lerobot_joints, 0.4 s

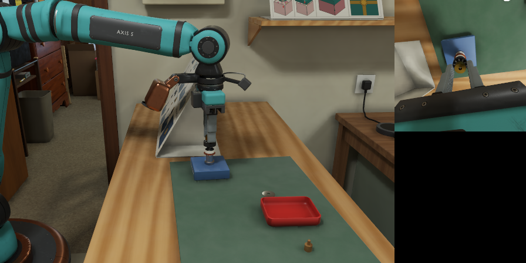R joints 0 12 86 0 82 159, 785 5 115, 0 0 -100, 36 -93 0, 28. Base. Camera 901 -863 450, -16 92 -35, 99 17 0
{"j1.pos": -0.5, "j2.pos": 12.2, "j3.pos": 85.5, "j4.pos": -0.2, "j5.pos": 81.9, "j6.pos": 159.5, "grip.pos": 26, "forward.pos": 0.0, "left.pos": 0.0, "turn_left.pos": 0.0}

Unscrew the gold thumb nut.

{"j1.pos": -0.4, "j2.pos": 12.3, "j3.pos": 85.5, "j4.pos": 0.0, "j5.pos": 82.1, "j6.pos": 166.2, "grip.pos": 21, "forward.pos": 0.1, "left.pos": 0.0, "turn_left.pos": 0.0}
